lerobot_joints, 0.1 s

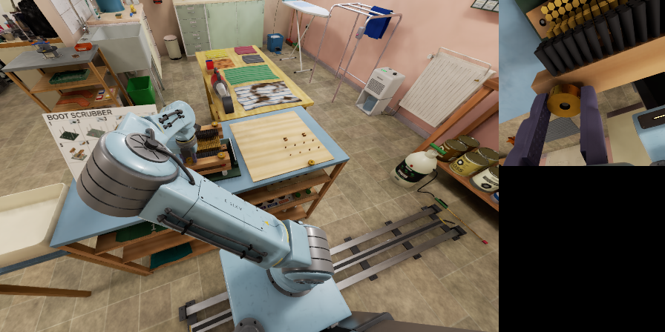R joints -68 46 -66 103 27 76 160, 500 226 150, -2 1 -100, -27 -96 -1, 29. Torso joints 484. Base. Head -19 52. Camera 11 161 665, 59 -20 -78, -32 -95 0
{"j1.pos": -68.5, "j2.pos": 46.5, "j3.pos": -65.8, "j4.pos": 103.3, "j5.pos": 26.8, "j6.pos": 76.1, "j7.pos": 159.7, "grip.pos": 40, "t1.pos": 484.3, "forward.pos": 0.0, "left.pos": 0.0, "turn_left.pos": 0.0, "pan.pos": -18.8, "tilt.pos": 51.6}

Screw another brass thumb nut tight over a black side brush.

{"j1.pos": -69.5, "j2.pos": 47.7, "j3.pos": -67.7, "j4.pos": 103.4, "j5.pos": 28.0, "j6.pos": 76.9, "j7.pos": 161.2, "grip.pos": 1, "t1.pos": 484.2, "forward.pos": 0.0, "left.pos": 0.1, "turn_left.pos": 0.0, "pan.pos": -18.9, "tilt.pos": 51.6}
